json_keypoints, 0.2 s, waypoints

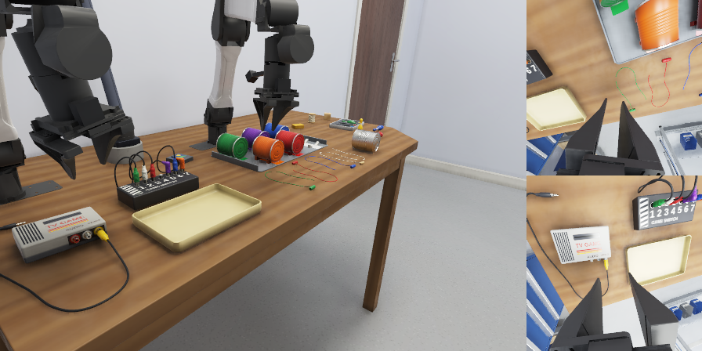R 364 -249 136, 0 22 -97, -3 97 22, 46. L 377 174 130, 5 -7 -100, 52 85 -3, 24. Camera 878 -446 314, -59 72 -36, 77 64 3
{"right": {"points": [364.9, -275.9, 252.8, 365.5, -281.2, 128.5, 363.5, -216.9, 143.2]}, "left": {"points": [371.3, 182.6, 250.0, 388.7, 192.8, 129.7, 365.8, 155.3, 131.3]}}

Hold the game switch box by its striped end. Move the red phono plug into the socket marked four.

{"right": {"points": [351.2, -265.6, 247.3, 352.1, -261.7, 122.9, 350.5, -198.7, 142.4]}, "left": {"points": [355.2, 142.3, 251.9, 377.2, 146.0, 131.9, 347.0, 113.9, 133.5]}}
